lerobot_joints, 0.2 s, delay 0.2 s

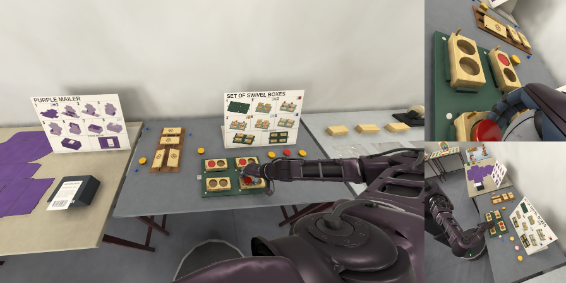R joints 39 84 -86 121 27 -22 42, 342 -277 50, 0 -1 -100, 87 50 0, 31, tips 13 17 104, 20 61 105, 5 61 105, -8 36 47, -18 35 43. Torso joints 707. Base. Camera 124 -29 645, 62 -22 -75, -33 -94 0
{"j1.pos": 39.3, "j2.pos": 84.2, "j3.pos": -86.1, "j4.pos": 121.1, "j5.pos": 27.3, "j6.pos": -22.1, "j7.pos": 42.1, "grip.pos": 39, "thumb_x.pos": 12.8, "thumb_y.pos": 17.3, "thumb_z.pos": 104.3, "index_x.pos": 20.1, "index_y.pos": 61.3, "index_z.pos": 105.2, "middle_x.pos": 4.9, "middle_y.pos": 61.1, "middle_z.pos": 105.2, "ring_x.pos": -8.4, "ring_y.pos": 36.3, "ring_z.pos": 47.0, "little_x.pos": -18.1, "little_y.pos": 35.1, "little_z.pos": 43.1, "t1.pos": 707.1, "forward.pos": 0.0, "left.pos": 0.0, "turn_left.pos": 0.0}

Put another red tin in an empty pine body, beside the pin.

{"j1.pos": 39.3, "j2.pos": 84.2, "j3.pos": -86.0, "j4.pos": 121.1, "j5.pos": 27.1, "j6.pos": -22.0, "j7.pos": 42.2, "grip.pos": 58, "thumb_x.pos": 12.7, "thumb_y.pos": 8.5, "thumb_z.pos": 104.4, "index_x.pos": 20.2, "index_y.pos": 70.6, "index_z.pos": 105.1, "middle_x.pos": 4.9, "middle_y.pos": 70.3, "middle_z.pos": 105.2, "ring_x.pos": -8.4, "ring_y.pos": 34.3, "ring_z.pos": 49.0, "little_x.pos": -18.1, "little_y.pos": 33.1, "little_z.pos": 45.1, "t1.pos": 707.1, "forward.pos": -0.1, "left.pos": 0.0, "turn_left.pos": 0.0}
